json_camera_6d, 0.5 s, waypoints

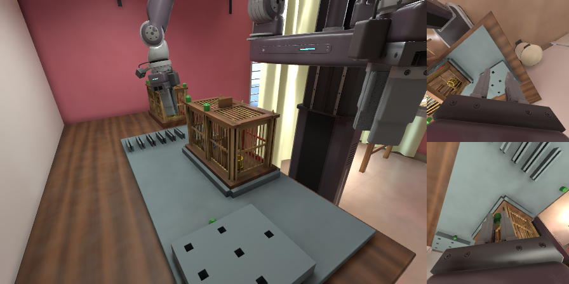R -137 -104 647, 17 91 38, 25 -41 87, 17. L 200 -18 240, 2 90 43, -25 42 -87, 34. Base. Camera 1137, -3 -90 -43
{"right": {"position": [-0.137, -0.104, 0.647], "rotation": [-0.952, 0.057, 0.300, 0.251, -0.415, 0.875], "gripper": 0.017}, "left": {"position": [0.200, -0.018, 0.240], "rotation": [0.968, 0.085, -0.237, -0.251, 0.417, -0.873], "gripper": 0.034}, "base": [0.000, 0.000, 0.000]}

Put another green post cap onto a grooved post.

{"right": {"position": [-0.085, -0.175, 0.585], "rotation": [-0.951, 0.065, 0.303, 0.250, -0.419, 0.873], "gripper": 0.000}, "left": {"position": [0.200, -0.018, 0.240], "rotation": [0.968, 0.085, -0.237, -0.251, 0.417, -0.874], "gripper": 0.034}, "base": [0.000, 0.000, 0.000]}
